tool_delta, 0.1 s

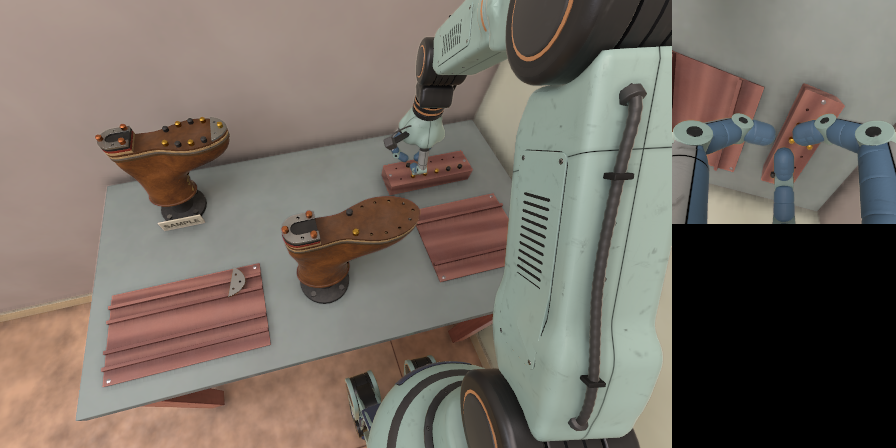R 177 582 505, -1 100 -1, -11 1 99, 18, tips 0 -17 133, 15 9 133, -14 8 133. Base. Head -14 60. Camera 747, 0 86 50, 100 0 0

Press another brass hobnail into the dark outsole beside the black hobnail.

R480527537499500494500t500500500i500500500m500500500 B500500500
